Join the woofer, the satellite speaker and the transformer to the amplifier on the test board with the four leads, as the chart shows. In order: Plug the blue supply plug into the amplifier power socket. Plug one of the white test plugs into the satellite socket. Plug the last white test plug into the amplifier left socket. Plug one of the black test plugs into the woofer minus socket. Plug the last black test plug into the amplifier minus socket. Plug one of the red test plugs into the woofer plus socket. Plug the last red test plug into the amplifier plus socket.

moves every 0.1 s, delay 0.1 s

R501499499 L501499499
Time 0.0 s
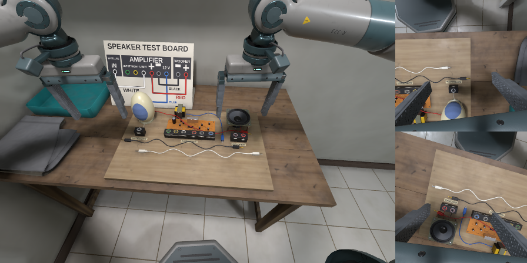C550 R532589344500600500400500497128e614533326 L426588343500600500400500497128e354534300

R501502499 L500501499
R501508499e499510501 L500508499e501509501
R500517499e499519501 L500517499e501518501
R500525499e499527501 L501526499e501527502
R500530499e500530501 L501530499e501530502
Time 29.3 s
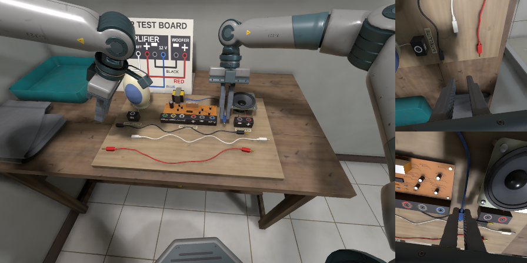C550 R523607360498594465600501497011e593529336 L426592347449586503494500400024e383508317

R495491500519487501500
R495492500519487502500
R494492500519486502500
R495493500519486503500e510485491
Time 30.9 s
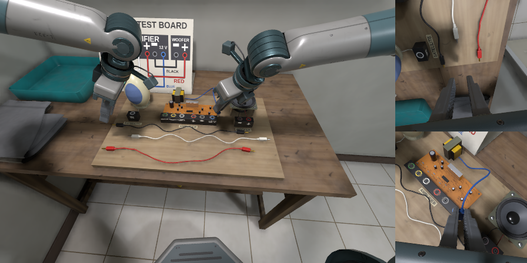C550 R516598362468584543582502558011e620525320 L427592347450587503494500400024e384507317

R495494499515487512500
R495495499515486513500
R495498500515486514500
R495502499514486514500
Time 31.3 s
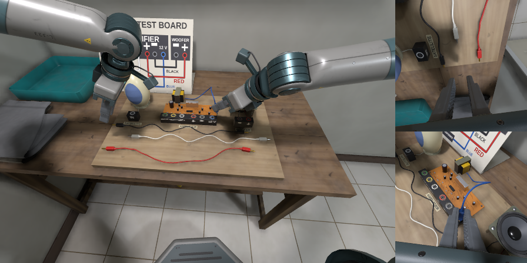C550 R515596362451572550573501569011e631535313 L427592347450587503494500400024e384507317

R495505499513488514500
R496506500511489513500
R497506499508491510500
R498504499506494507500
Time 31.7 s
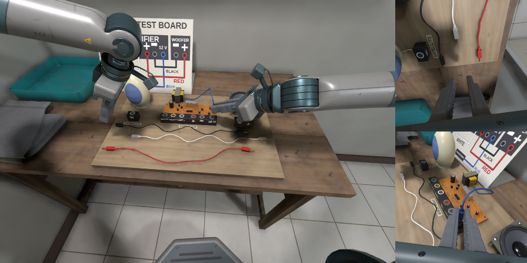C550 R513598362434555551562501579011e639548306 L427592347450586503494500400024e384507317

hold
R499500499502498502500
hold
hold
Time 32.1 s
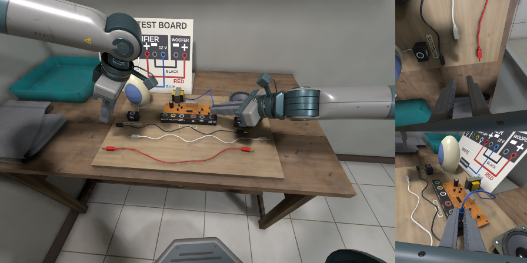C550 R513599362429550550558500581011e640551305 L427592347450586503494500400024e384507317

R499499499
hold
hold
R499499499
R498499499
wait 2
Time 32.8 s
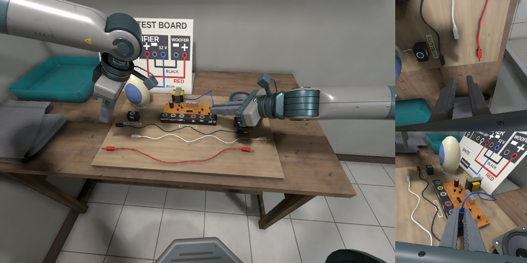C550 R512599362429550550558500582011e640551305 L427592347450586503494500400024e384507317

hold
hold
R500501498e499499502
R500503498e499500501
R500505498e498503501
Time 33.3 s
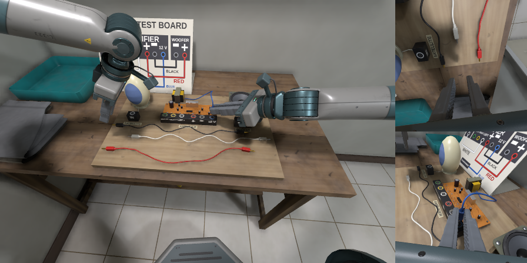C550 R512600362429550550558500582011e640550305 L427592347450586503494500400024e384507317

R500506498e499503501
R500507499e499505501
R500508499
R499509499500500499500
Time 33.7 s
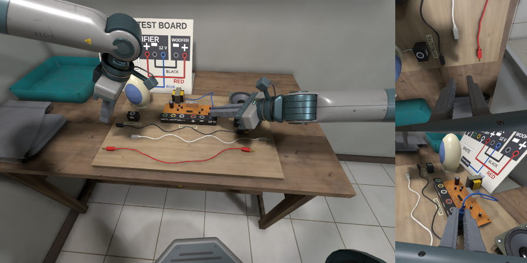C550 R512602362429550550558500582011e640552305 L427592347450586503494500400024e384507317

R499511499499500498500
R498512500
R498512500
R498512500498500498500
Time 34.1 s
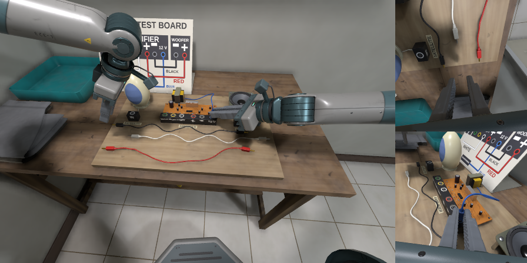C550 R512604362430550550558499582011e639554306 L427592347450586503494500400024e384507318

R498509500498500498500
hold
hold
R498506500498501499500 L499500500
R499503499499500500500
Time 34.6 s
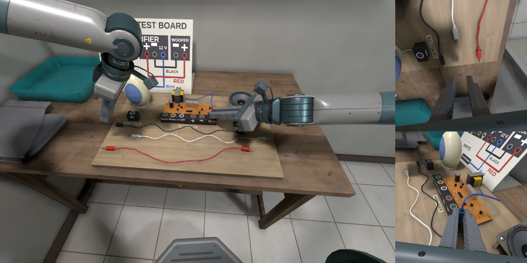C550 R512604362430550550558499582011e639554306 L427592347450586503494500400024e384507318

R500500499500500501500
R500498499
hold
hold
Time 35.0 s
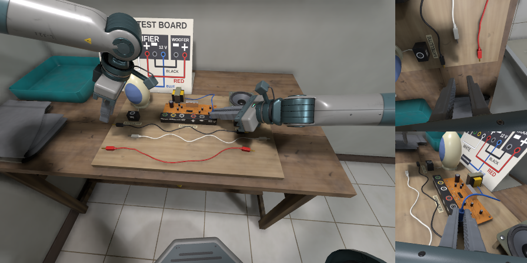C550 R513604362429550550558500582011e640554305 L427592347450586503494500400024e384507317

R499498499501500500510
R499498499501500500508
hold
hold
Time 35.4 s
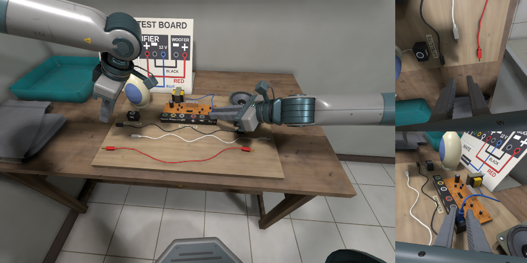C550 R512604362429550551558499582019e640554305 L427592347450586503494500400024e384507317

R500499498 L500500499
R502497497 L504503499
R505495495 L510507498500500498500
R509492493 L519513497500500497500
R513489490e512489486 L527519497500500495500
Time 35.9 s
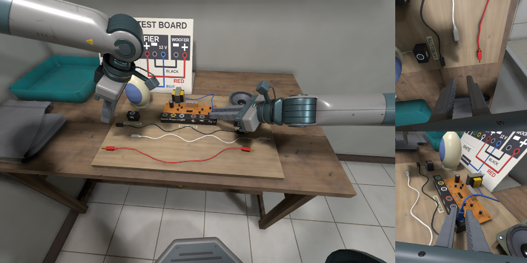C550 R514603361429550551558499582019e641553303 L429593347451587503494500400024e386508319

R515486488e513487484 L533523496500501495500
R516485488e513485482 L534524496500501494500
R513489490 L528520497500501495500
R509491493 L520515497500500496500
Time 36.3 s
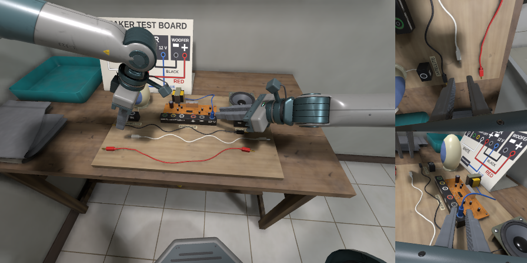C550 R519599357429549551558499581019e646549297 L439601346456590503493500400024e392513324

R504495495
R501497497 L504504499
hold
hold
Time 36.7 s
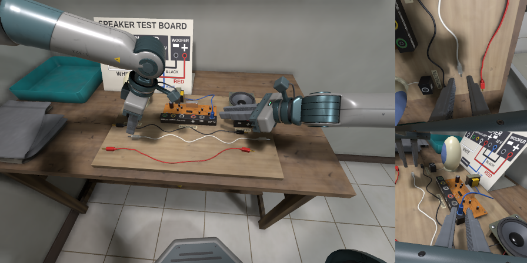C550 R520598356429549551558499582019e647549295 L443605345458591503494500400024e394514326

hold
hold
hold
L498499499
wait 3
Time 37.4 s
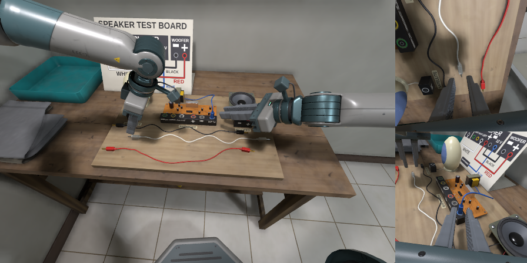C550 R520598356429549551558499582019e647549295 L443605345458591503493500400024e393515326

hold
L500502499500500504500
L500506499500500509500
L502511499500500515500
L502515499501499519500
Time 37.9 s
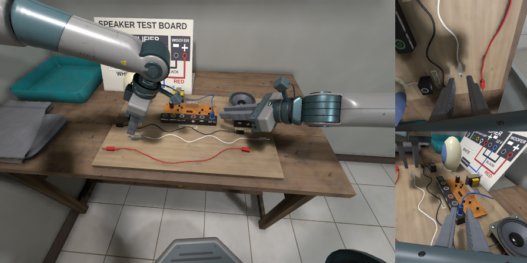C550 R521598356429550551558499582019e647549295 L443607345448585503494500400024e400515329

L502518499501499518500
L501519499501499513500e537513515
L500516499
L499513498
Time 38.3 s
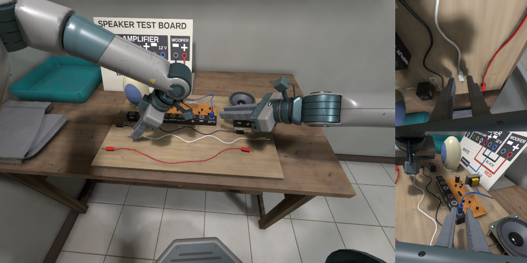C550 R520598356429549551558500582019e647548295 L444612345436577503495500400024e413519334

hold
hold
hold
L499500499500500500476
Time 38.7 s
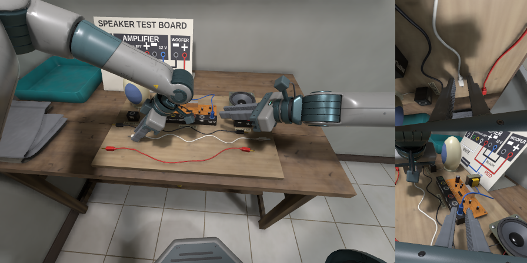C550 R520597356429549551558499582019e647548295 L444614345436577503495500400024e414520334

hold
hold
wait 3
R499499498499500498505 L499496499500500499500
R500499498497499496500 L499492499500500498500
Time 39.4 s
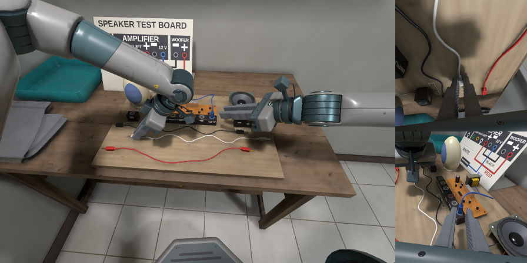C550 R520597356430550550558500582024e647548295 L444614345436577503495500400010e414520334

R500499497495498492500 L499485500500499495500
R501499497492497488500 L499481501501498493500
R502499496490496484500e480449518 L498480503501496489500
R503498495489496482500e475443519 L497482505501495485500
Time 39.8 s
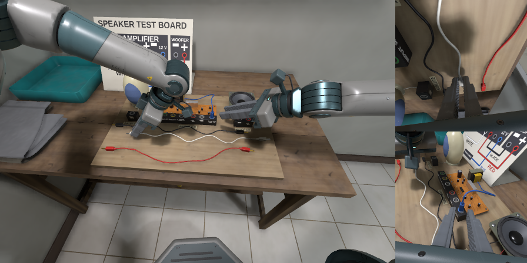C550 R521598355436564542555500584024e643537299 L444608346444583502498500400010e407516332

R503498494488495481500e471444519 L496485508501494481500
R503498494488495480500 L495488510501494478500
R504498494488495479500 L495490511501494477500
R504498494489495479500 L495491512501493477500
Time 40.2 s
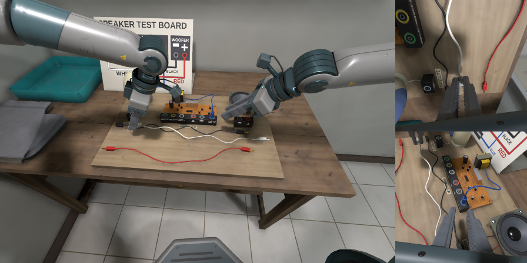C550 R522597354448580530550500587024e634520305 L443604349463593499504501400010e391516325

R503498494489495479500 L496491512502493477500
R503498494489495479500 L496492512503493477500
R503498494489495479500 L496492511504493477500
R503498494490495479500 L495492511504493477500e457516471
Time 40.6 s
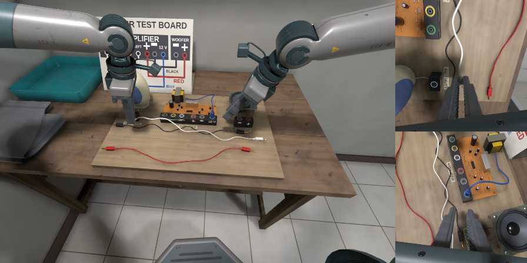C550 R524597352471595514544500590024e621509312 L442602354493600500514501401010e374520316

R503498494491495479500 L495491512504493477500
R504498494491495478500 L496491512505493477500
R504499495492495478500e449481520 L496491511505493477500
R504499495492495478500e447483518 L496491511506493478500
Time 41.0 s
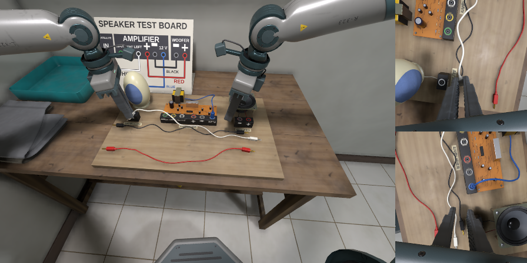C550 R525597350495600502538500592024e606502320 L440599358520598505522500402010e360527305

R504498495492495479500e447486517 L496491511506493478500
R504498494492495478500 L496491511507493478500
R505498494493495478500 L497492512507493478500
R505499494493495478500 L497493512508493478500
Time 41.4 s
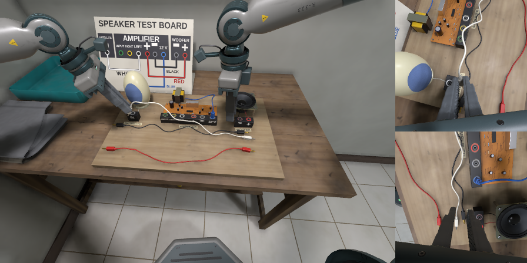C550 R526597349518598494533500594024e588497325 L439597362541590513529500404010e350535295

R505499495494495478500 L497496512508493478500
R505499495494495478500 L497498511508493478500
R504498495494495479500 L497503510508494480500
R504498495495496482500 L497505510508494482500
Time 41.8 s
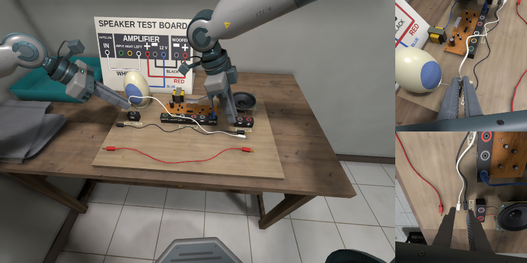C550 R528596347542590488528500596024e571497330 L438596366561576524537500407010e343544284

R503499496496496486500 L498505508506495486500
R503499497498497490500 L499504505505496490500
L500502502
R502499499
